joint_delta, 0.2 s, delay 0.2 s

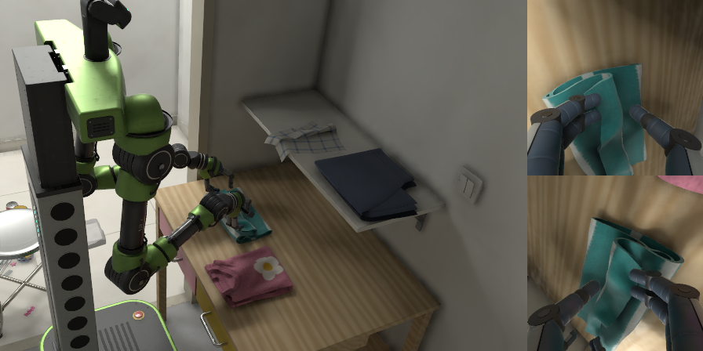R joints -21 -16 121 10 -35 168, 491 -41 815, 45 22 -86, -76 -42 -51, 36, tips 0 -27 145, 12 26 146, -12 26 147. L joints -8 -19 124 11 -36 166, 501 146 814, 49 -10 -87, 83 -26 50, 36, tips 0 27 146, 12 -26 147, -12 -26 147. Torso joints 547. Base. Camera -274 -1381 2104, 43 69 -58, 88 -46 10

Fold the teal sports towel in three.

R503473504534567491508t500496500i500504500m500504500 L500477507507553514507t500504500i500496500m500495500 B500500500
